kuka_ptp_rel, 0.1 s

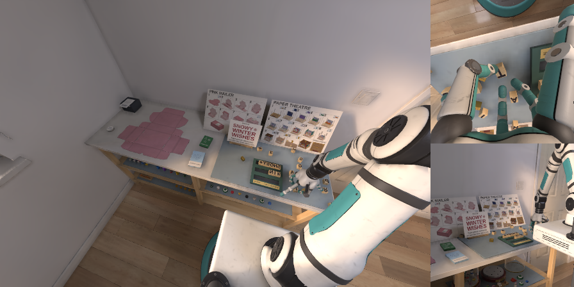R joints 20 26 127 1 27 -45, 445 -134 59, 1 1 -100, 91 41 1, 36, tips 0 -26 146, 113 -36 129, 15 21 146, -15 21 146, -111 -36 131. Torso joints 688. Base. Camera 14 208 828, 59 19 -78, 30 -95 0

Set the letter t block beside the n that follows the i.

PTP_REL {A1 -0.31, A2 -0.08, A3 -0.08, A4 -0.99, A5 0.31, A6 1.08}
GRIP(36.2)
